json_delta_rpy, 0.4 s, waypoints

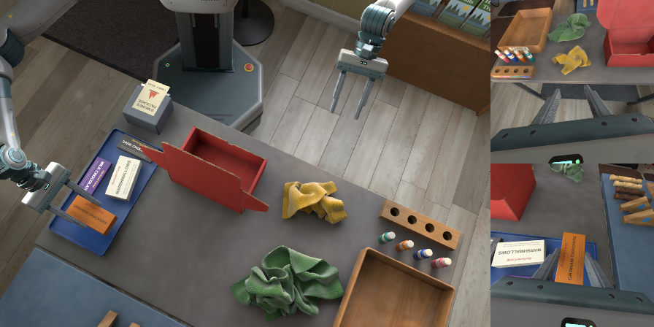R 807 -280 76, 30 58 -76, 89 -46 1, 61. L 517 446 185, 62 -17 -77, -26 -97 0, 60. Base. Camera 1079 113 1224, -35 4 -93, -1 100 5

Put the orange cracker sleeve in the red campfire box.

{"right": {"position": {"x": -150.8, "y": 61.6, "z": 33.5}, "rotation": {"roll": 0.1, "pitch": 0.2, "yaw": -10.2}, "grip": 0.47}, "left": {"position": {"x": 0.1, "y": -0.3, "z": 0.3}}}
